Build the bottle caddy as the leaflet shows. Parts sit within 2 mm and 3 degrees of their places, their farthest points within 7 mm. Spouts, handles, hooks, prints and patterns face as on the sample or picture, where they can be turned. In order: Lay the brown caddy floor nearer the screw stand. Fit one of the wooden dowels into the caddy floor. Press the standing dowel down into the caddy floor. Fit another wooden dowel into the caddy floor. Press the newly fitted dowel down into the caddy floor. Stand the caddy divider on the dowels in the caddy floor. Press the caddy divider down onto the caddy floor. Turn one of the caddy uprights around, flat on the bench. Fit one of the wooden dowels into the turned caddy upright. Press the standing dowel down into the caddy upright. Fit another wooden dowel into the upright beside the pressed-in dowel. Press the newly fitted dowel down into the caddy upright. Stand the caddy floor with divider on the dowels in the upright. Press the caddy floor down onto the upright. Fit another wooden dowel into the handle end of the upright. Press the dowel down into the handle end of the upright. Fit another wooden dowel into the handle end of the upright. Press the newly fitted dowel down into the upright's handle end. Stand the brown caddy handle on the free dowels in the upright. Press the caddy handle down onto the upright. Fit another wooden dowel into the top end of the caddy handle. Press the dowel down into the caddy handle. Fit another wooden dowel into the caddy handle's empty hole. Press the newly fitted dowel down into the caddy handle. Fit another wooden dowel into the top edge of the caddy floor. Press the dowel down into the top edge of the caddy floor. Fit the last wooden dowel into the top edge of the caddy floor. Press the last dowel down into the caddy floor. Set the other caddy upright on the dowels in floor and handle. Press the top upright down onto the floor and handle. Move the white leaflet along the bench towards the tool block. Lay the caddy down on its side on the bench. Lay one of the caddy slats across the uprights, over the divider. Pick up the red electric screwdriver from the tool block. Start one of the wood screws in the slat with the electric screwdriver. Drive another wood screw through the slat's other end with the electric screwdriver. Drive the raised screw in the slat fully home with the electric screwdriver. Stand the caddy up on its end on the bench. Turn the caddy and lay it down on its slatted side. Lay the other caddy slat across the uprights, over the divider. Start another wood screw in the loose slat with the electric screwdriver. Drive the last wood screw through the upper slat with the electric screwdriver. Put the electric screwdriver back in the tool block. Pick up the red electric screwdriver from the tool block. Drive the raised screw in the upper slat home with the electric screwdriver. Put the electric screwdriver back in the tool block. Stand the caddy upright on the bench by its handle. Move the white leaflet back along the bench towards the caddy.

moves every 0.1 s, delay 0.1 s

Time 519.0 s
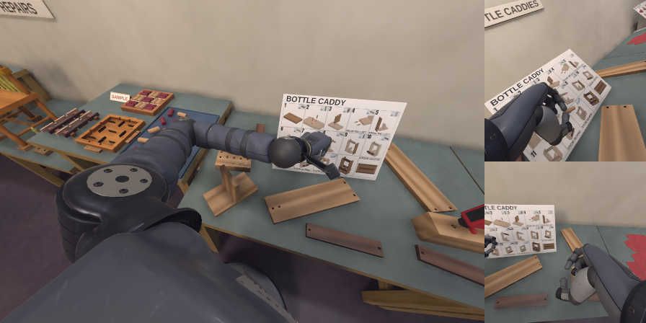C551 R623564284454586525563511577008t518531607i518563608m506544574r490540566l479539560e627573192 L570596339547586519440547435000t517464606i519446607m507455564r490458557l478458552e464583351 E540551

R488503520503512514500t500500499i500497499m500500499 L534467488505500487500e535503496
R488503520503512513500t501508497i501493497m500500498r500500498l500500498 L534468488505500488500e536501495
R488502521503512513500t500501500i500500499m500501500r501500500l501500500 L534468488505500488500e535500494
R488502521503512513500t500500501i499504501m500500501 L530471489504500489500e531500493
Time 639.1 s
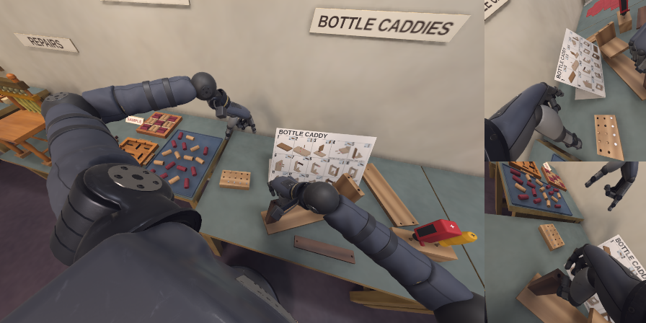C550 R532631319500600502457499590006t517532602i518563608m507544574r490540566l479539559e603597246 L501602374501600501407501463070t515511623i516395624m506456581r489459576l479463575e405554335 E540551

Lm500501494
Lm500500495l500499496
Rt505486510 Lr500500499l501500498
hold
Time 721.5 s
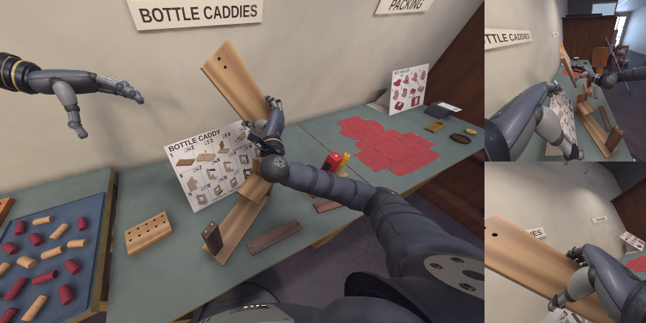C547 R510565371449511585569445548096t515490624i520601625m504601625r487601622l473594608e591600308 L431547336561573469434525429096t515522617i521384619m504384620r488383615l472387595e379566274 E488547

R463479470518494502500e474509507 L515488506500509485500
R464479470518493502500e476507507 L515488506500509485500
R464479470517492502500e477504507 L514488505500510485500
R465478471517491502500e476501508 L514488504500510485500
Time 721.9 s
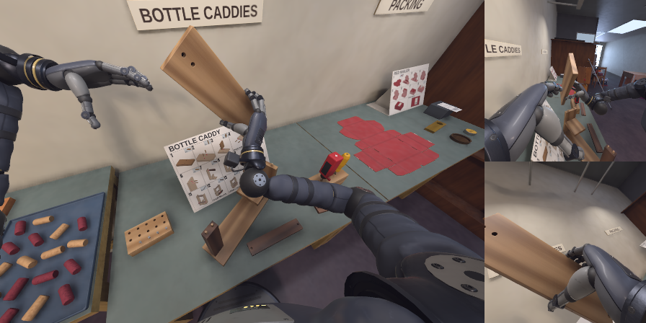C547 R494555358442488580566435538096t516490624i520601625m504601625r487601622l473594608e580602311 L437541339570559460432540439096t515522617i521384619m504384620r488383615l472387595e386569281 E488547

R465479471516491502500e477499509 L514490504500510485500
R466480472516491502500e476497509 L514490504501510485500
R469481475514491502500e478496509 L513490504501510485500
R474484479512492502500e481496508 L513491504501510485500
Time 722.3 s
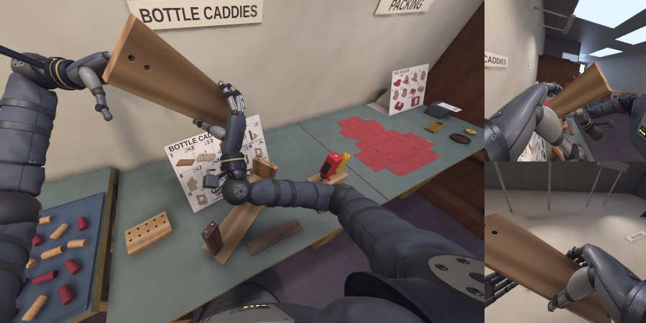C547 R478546346433468567563429530096t516490624i520601625m504600625r487601622l473594608e570602315 L443536340575543449434556450096t515522617i521384619m504384620r488383615l472387595e395572289 E488547

R482488485508495502500e486496506 L514491504501510485500
R489492490505497501500 L514491503501510486500
R496497495502498501500t501540503i500482503 L512491502501509487500
L510492502501507489500
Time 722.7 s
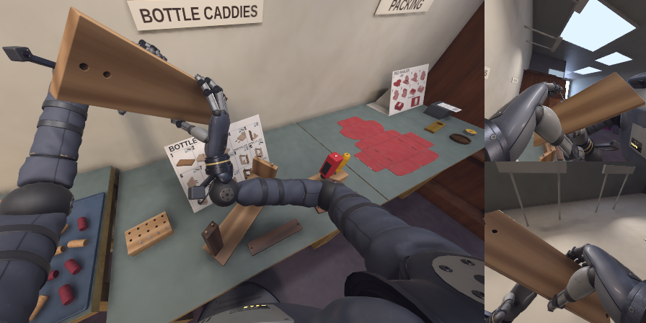C547 R471542340429460558563427527096t516490624i520601625m504600625r487601622l473594608e566601316 L449532342574527438441570460096t515522617i521384619m504384620r488383615l472387595e404574295 E488547

L507495501501505492500
L505497500500504495500
L502499500500502498500
hold
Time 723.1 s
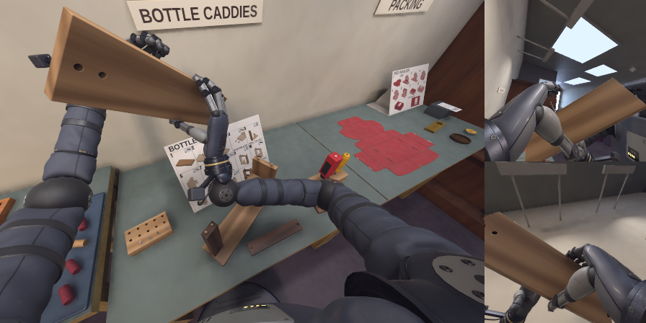C547 R471542340429460558563427527096t516490624i520601625m504601625r487601622l473594608e566601316 L451529342572520433446577465096t515522617i521384619m504384620r488383615l472387595e409574297 E488547

L500499499
hold
hold
hold
L503500497
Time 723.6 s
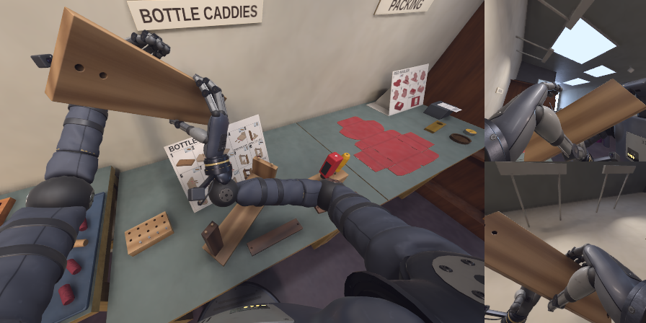C547 R471542340429460558563427527096t516490624i520601625m504601625r487601622l473594608e566601316 L451529342572520433446577465096t515522617i521384619m504384620r488383615l472387595e409574297 E488547

L506500493500500501500
L509500490e503513497
R500498499 L511500487501499501500e503516496
L513501486501499501500
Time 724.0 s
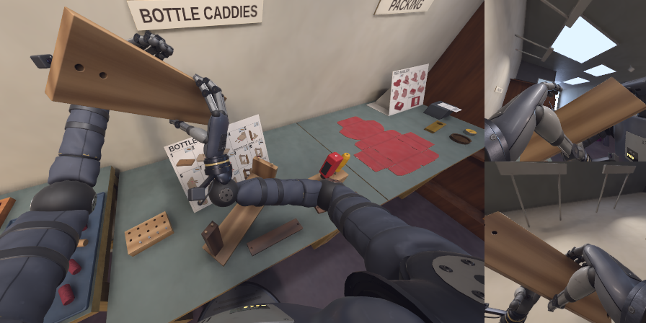C547 R471542340429460558563427527096t516490624i520601625m504601625r487601622l473594608e566601316 L455529339572521434445576465096t515522617i521384619m504384620r488383615l472387595e409578296 E488547

L513501487
L512502488500500501500
L510502489
L510502490
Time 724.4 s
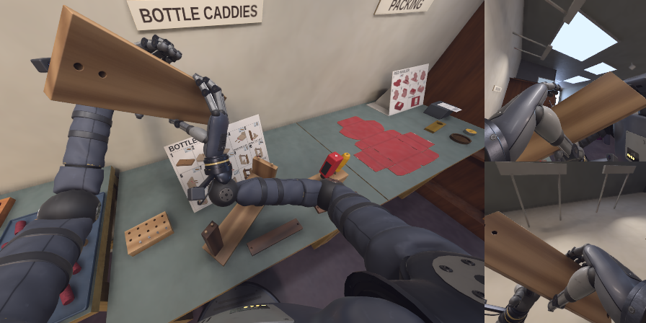C547 R471542340429460558563427527096t516490624i520601625m504601625r487601622l473594608e566601316 L460530334572523434444575466096t515522617i521384619m504384620r488383615l472387595e409583294 E488547

L510503491
L508502492
L506501494
hold
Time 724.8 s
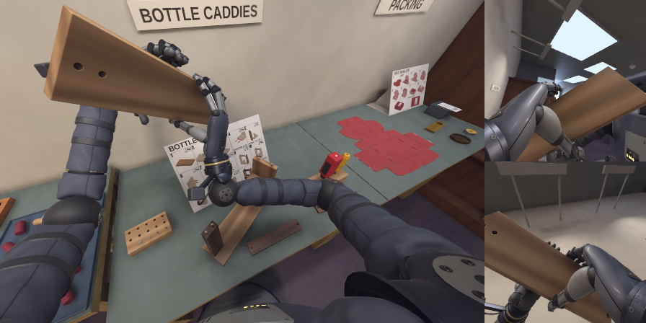C547 R471542340429460558563427527096t516490624i520601625m504601625r487601622l473594608e566601316 L463531331572523434444576465096t515522617i521384619m504384620r488383615l472387595e409586292 E488547

hold
L500500500t500497502i501507504m500505503r500504503l500503503
Lt500489506i500515507m500513505r500512506l500510508
Li500515506m500513505r500512506l500511508
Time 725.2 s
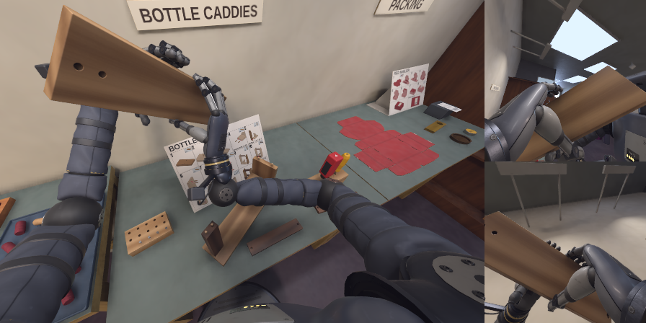C547 R471542340429460558563427527096t516490624i520601625m504601625r487601622l473594608e566601316 L463531331572523434444575465096t515519619i521390622m504389623r488387618l471390598e409586292 E488547

Li500513503m500512503r500512503l501510506
Lt500491502i500498499m500507501r500510501l501509505
Lt500503498i500495498m500505500r500505500l500505503
Lt500495501i500507502m500502500r500501500l500504502
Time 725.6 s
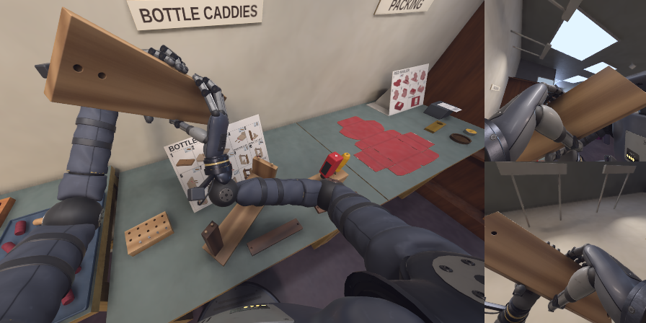C547 R471542340429460558563427527096t515490624i520601625m504601625r487601622l473594608e566601316 L463531331572523434444576465096t515512623i521395624m504399625r488399621l472402606e409586292 E488547

Lt500481504i500517504m500506501r500504501
Lt501465505i500524504m500510501r500506501
Lt501462503i499522502m500511500r500507501
Li499522502m500511500
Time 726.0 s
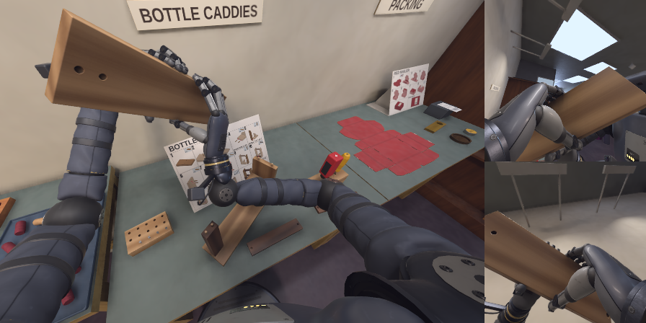C547 R471542340428460557563427527096t515490624i520601625m504601625r487601622l473594608e566601316 L463531331572523434444576466095t515510623i521400625m504400625r487399621l472404606e409586292 E488547

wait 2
R500499500t501520504i500491502m500493501r500497501l500501500
Rt501500500i500499500m500500501r500500501l500501500
Rt500499500i500502500m500502500r500502500
Rt500499500i500503500m500503500r500503500l500502499
R500500499t500499499i500504499m500504499r500505499l500504498
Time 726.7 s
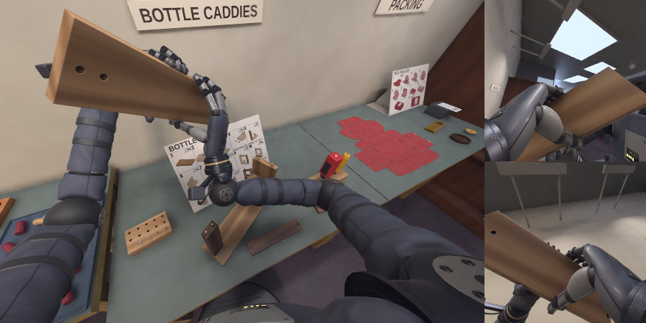C547 R471541340429460557563427527096t514486622i520603625m504602626r487602622l473594608e566601316 L463531331572523434444575466095t515510623i521400625m504400625r487399621l472404606e409586292 E488547

Rt501496497i500507496m500508497r500509497l499510495
Rt501492496i501509496m500509497r500509496l499517490
Rt500494496m500507497
Rt500499500
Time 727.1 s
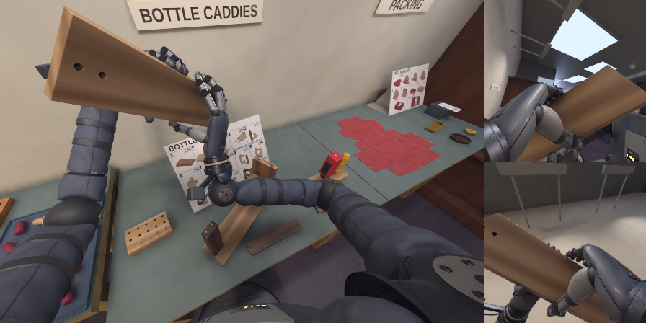C547 R471541340429460558563427527096t515480619i521607624m504611623r487611619l473604602e566601316 L463532331572523434444575465095t516510623i520400625m504400625r487400622l472404606e409587292 E488547

Rt500502501i500504497l499504497 Lt499463502
Rl499503498
hold
hold
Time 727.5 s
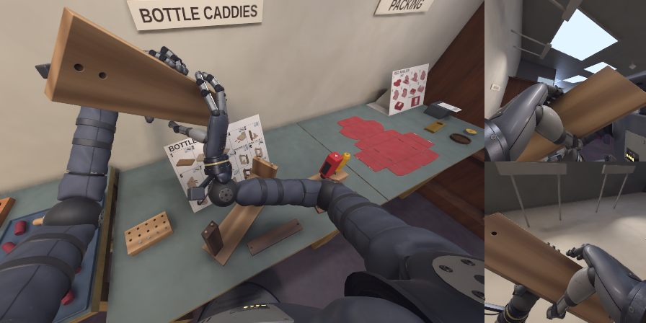C547 R471542340429460558563427527096t515481620i521608623m504613622r487613618l472609599e566601316 L463532331572523434444575465095t515510623i520400625m504400625r487400622l472404606e409587292 E488547

R502501498l499500500
R504502496l500499500
R509504493
R513506490500500499500
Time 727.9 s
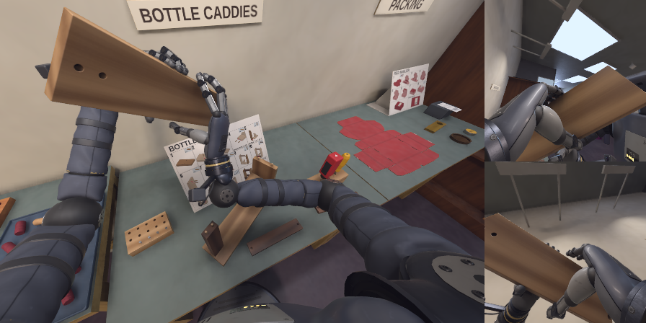C547 R472542339429460558563427527096t515481620i521608623m504613622r487613618l472610598e567602315 L463532331572523434444575465095t515510623i520400625m504400625r487400622l472404606e409587292 E488547

R515507489499500497500
R516506491498500495500
R516504497497500491500l500500501
R515501503495500487500e531485501
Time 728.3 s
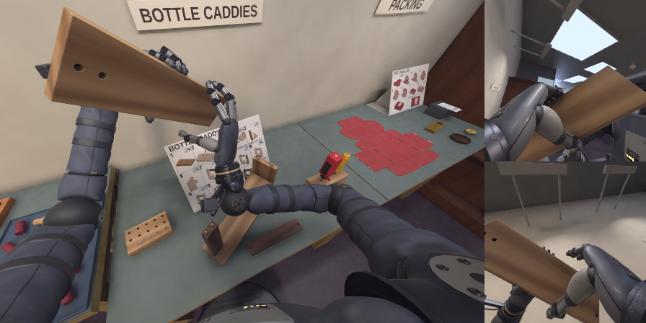C547 R479545335427466559559424529096t515481620i521608623m504613622r487613618l472610598e577602313 L463532331572523434444575465095t515510623i520400625m504400625r487400622l472404606e409587292 E488547

R515498510494500485500
R515496516494500484500 L501500499
R516494522493500483500 L503502498502500501500t498463502r501507501
R517493524493500483500 L506505498504499502500
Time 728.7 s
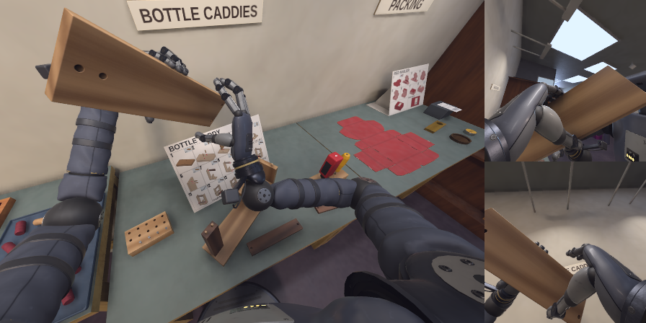C547 R485546341421488560540416536096t515481620i521608623m504613622r487613618l472610599e591591314 L463532330572523434444575465095t515510623i520400625m504400625r487400622l472404606e409587292 E488547

R519494525493500483500e536460499 L511511496507499505500
R520495524493501483500e535457497 L516517494510499507500
R522495522493501483500 L521523493513500509500
R523496519493501484500 L524526493515500510500
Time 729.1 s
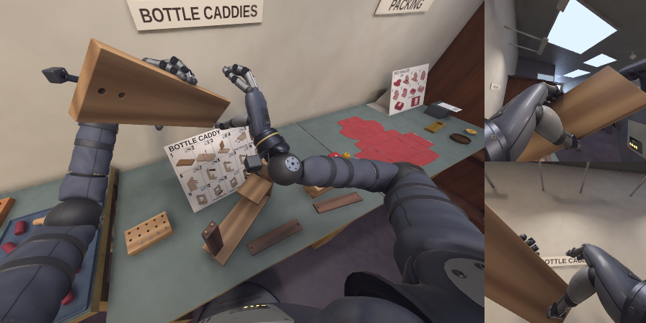C547 R493544351422515561519413545096t515481620i521608623m504613622r487613618l472610599e606574312 L469538329570536438438574473095t513511623i520400625m504400625r487400622l472404606e410587292 E488547

R525498516493502484500 L525528493515500511500t501463503
R526500512492502483500 L525528492515501511500
R527501508492502483500 L524528492515502511500e502499502
R528502505492501484500 L523527493515504511500e503497503
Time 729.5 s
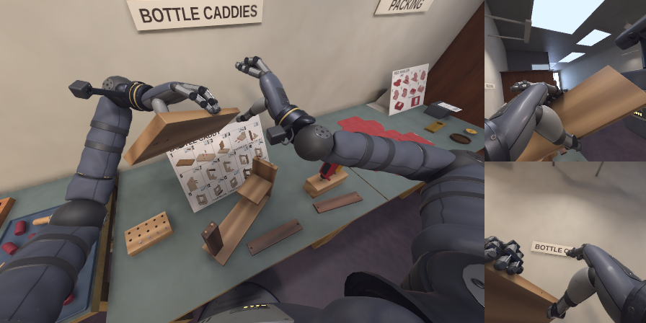C547 R504545358430540559499416554096t515481620i521608623m504613622r487613618l472610599e618560305 L479552326561559448426567489095t514511623i520401625m504400625r487400622l472404606e411588293 E488547

R530504503492501484500 L520527493515505510500
R531505502491501484500 L519526493515506510500
R532507500490500484500 L516525493514507511500
R533509500490499485500 L514524493514508511500
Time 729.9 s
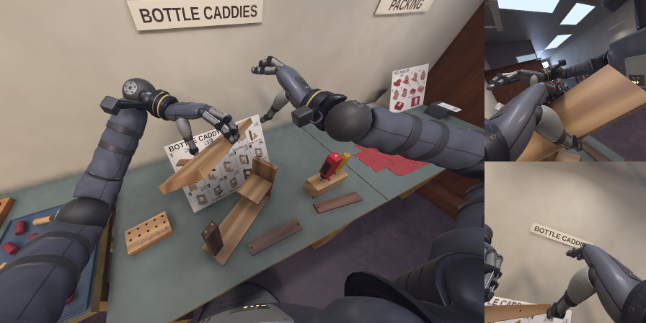C547 R517547359443562554481426564096t515481620i521608623m504613622r487613618l472610599e627551294 L487565324547578458417554509095t514511623i520401625m504400625r487400622l472404606e414587294 E488547

R535511499489498486500 L512523493513509510500
R535512499488497486500 L511523493513509510500
R535514499488497486500 L510523493513510510500e501490505
R534517498487496487500 L509524493512510509500e498487505
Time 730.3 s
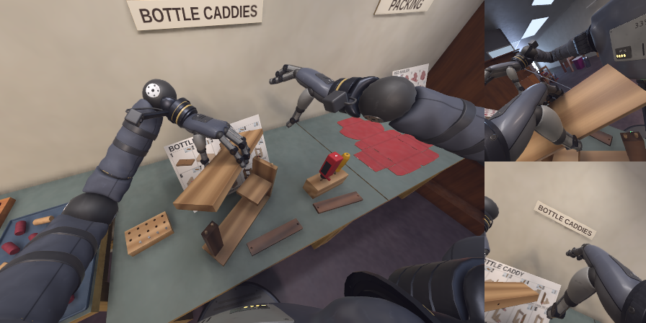C547 R533553359456580541465443574096t515481620i521608623m504613622r487613618l472610599e632548283 L492576321528591470412537529095t514511623i520401625m504400625r487401622l472404606e416585297 E488547

R533521498487494487500 L508524494512510509500e499489505
R533524498488494487500 L508525494513510509500e500491504
R533527498489494486500 L507524494512510508500e499490504
R533529498489494486500 L505524495511509507500e499493502
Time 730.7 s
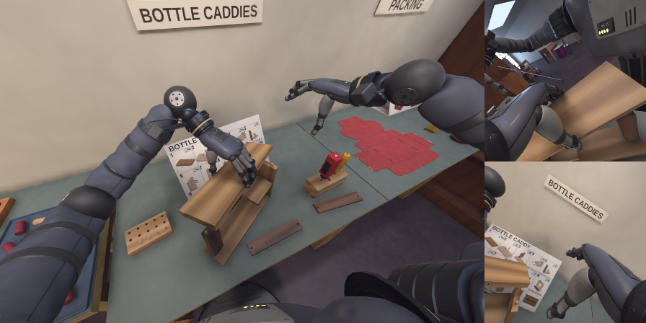C547 R548563358470593523450465579096t515481620i521608623m504613622r487613618l472610599e634549278 L495588319511598483414518548095t514511623i520401625m504400625r487400622l472404606e416581299 E488547

R532531498490494486500 L502521497509506505500
R530531498491495486500 L501516498506504503500
R526529498492496486500 L500510498503502502500
R522525498493496488500 L500505499
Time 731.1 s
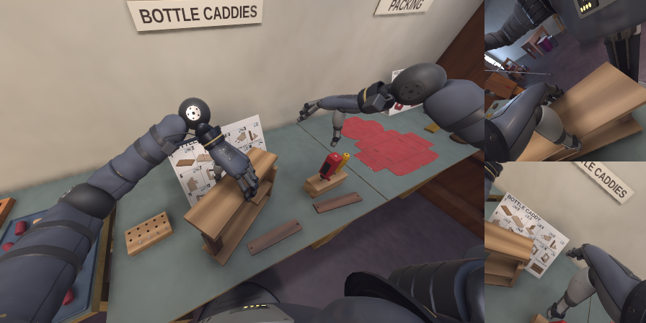C547 R562576356489599507439488578096t515481620i521608623m504613622r487613618l472610599e634550277 L496597318503600493418506556095t514511623i520401625m504400625r487400622l472404606e416581298 E488547

R516518498495497492500 L500501500
R510511499497498495500
R504505499
hold
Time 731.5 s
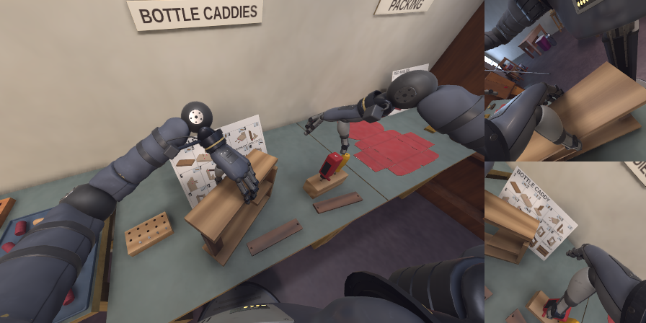C547 R568583356499600500435500576096t515481620i521608623m504613622r487613618l472610599e634550277 L496598318502600494418506556095t514511623i520401625m504400625r487400622l472404606e416582298 E488547

hold
hold
Lt501464503r500506501
hold
L500497499
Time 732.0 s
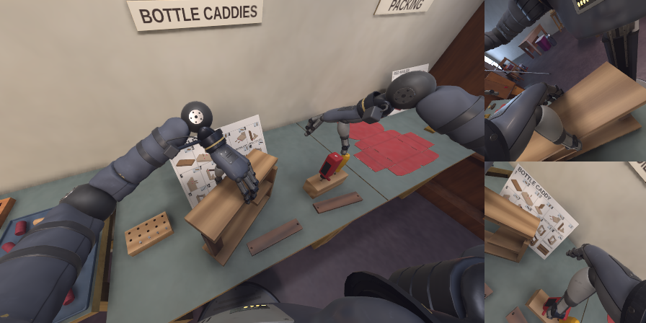C547 R569584356500600500435500576096t515481620i521608623m504613622r487613618l472610599e634550277 L496598318502600494417506556095t515511623i520400625m504400625r487400622l472404606e416582298 E488547

hold
hold
hold
L500500499502501499500
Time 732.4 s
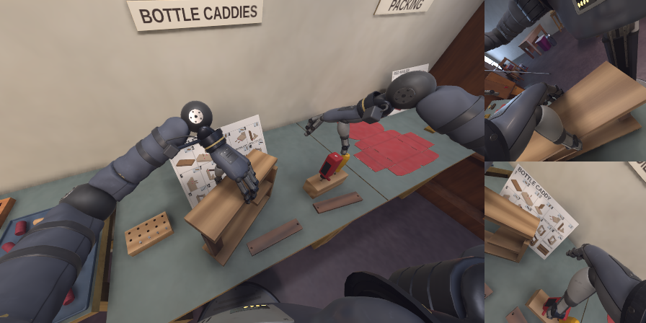C547 R568583356500600500435500576096t515481620i521608623m504613622r487613618l472610599e634550277 L496598318502600494417506556095t515511623i520400625m504400625r487401622l472404606e416581298 E488547

L501503498503502499500
L501505498505502499500
L501506497506502499500
L500506498505501500500t499464503i501521503m500511501r500505501
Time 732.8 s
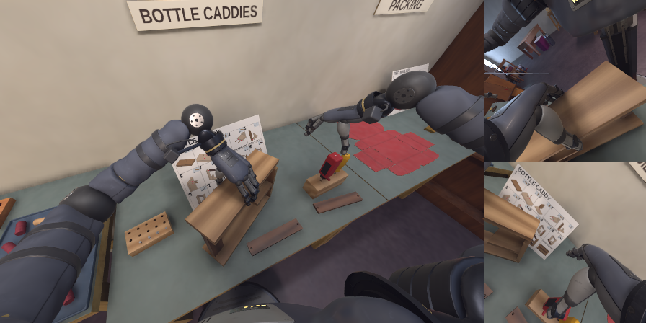C547 R568584356500600500435500576096t515481620i521608623m504613622r487613618l472610599e634550277 L496600318504600499419503559095t515511623i520400625m504400625r487401622l472404606e416583297 E488547

L500504499503501500500
L500501499
hold
hold
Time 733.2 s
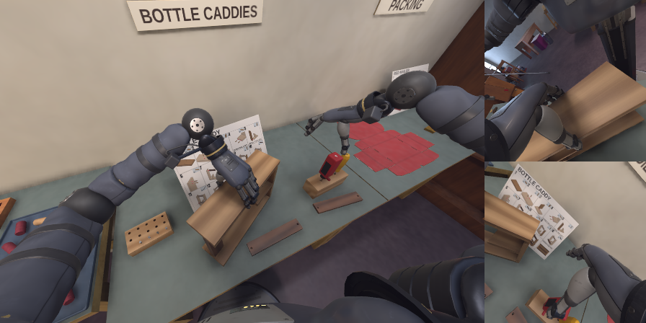C547 R568584356500600500435500576096t515481620i521608623m504613622r487613618l472610599e634550277 L496602318503600502420502560095t515510623i521400625m504400626r487400622l472404606e415583297 E488547

hold
hold
L499497499501499499500
L498496499
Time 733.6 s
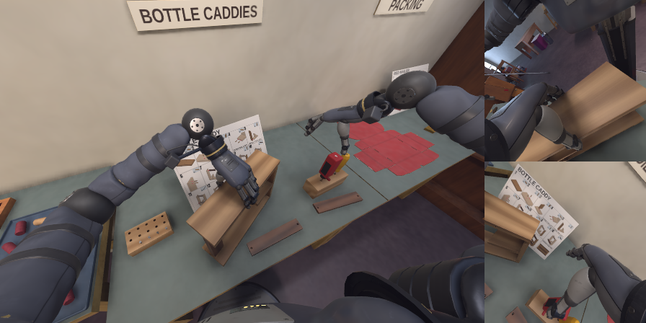C547 R568584356500600500435500576096t515481620i521608623m504613622r487613618l472610599e634550277 L496602318504600502419502559095t515510623i521400625m504400626r487400622l472404606e415583297 E488547

L499498499501499499500
hold
L500500499
hold
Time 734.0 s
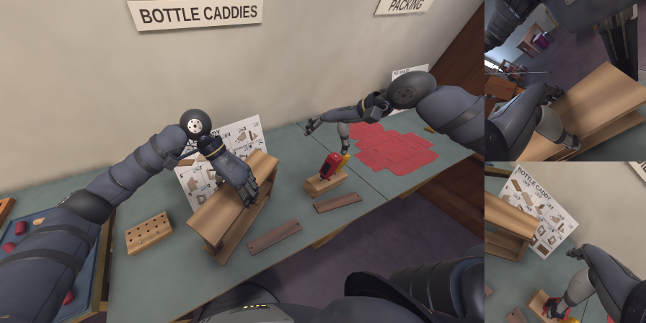C547 R568583356500600500435500576096t515481620i521608623m504613622r487613618l472610599e634550277 L496602318504600502419502558095t515510623i521400625m504400626r487400622l472404606e414584296 E488547

hold
hold
hold
L500500499
L500502499
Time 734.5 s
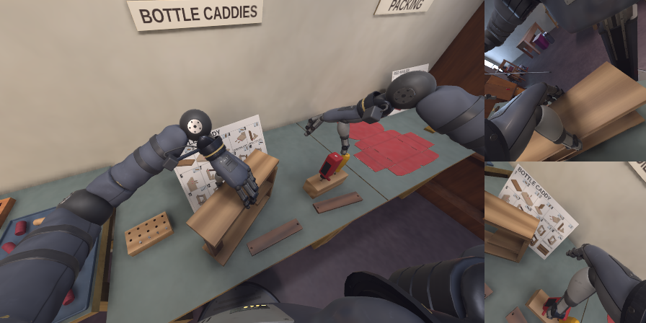C547 R568583356500600500435500576096t515481620i521608623m504613622r487613618l472610599e634550277 L496602317504600502419502558095t515510623i521400625m504400626r487400622l472404606e414584296 E488547

L500503500
L499503500500500500500
L500504499
L500504499
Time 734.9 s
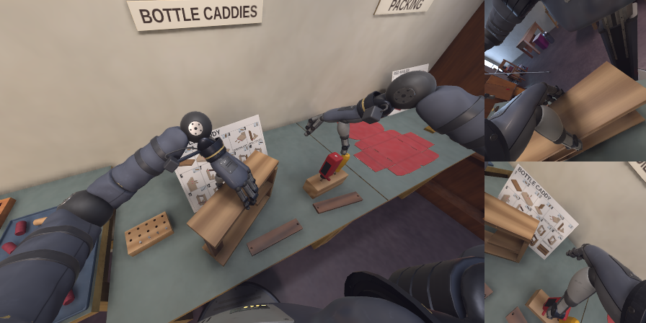C547 R568583356500600500435500576096t515481620i521608623m504613622r487613618l472610599e634550277 L496604317504600502419502558095t515510623i521400625m504400626r487400622l472404606e414585296 E488547

L500504499
L500505500
L500507500
L500508500
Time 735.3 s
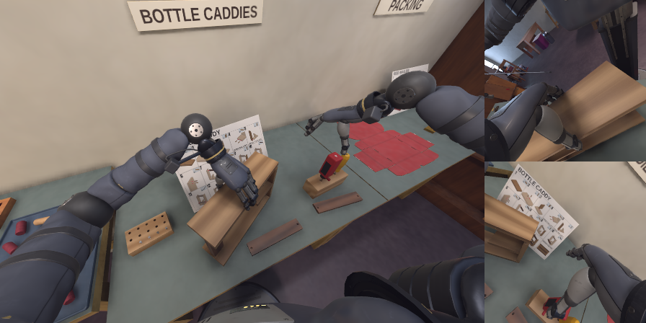C547 R568583356500600500435499576096t515481620i521608623m504613622r487613618l472610599e634550277 L496604318505600502419502558095t515511623i521400625m504400626r487400622l472404606e414585296 E488547

hold
hold
hold
L500506500t499465503i500521502r501504500
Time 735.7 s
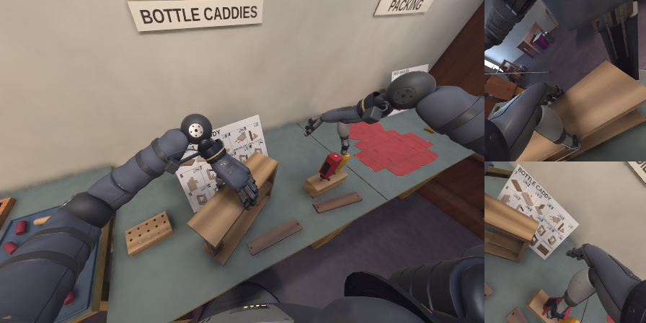C547 R568583356500600500435500576096t515481620i521608623m504613622r487613618l472610599e634550278 L496605318505600503419503558095t515511623i521400625m504400626r487400622l472404606e414586296 E488547

L499503500
L499499500500500500500
L500496499
L500494499r500505501
L500492499501500499500
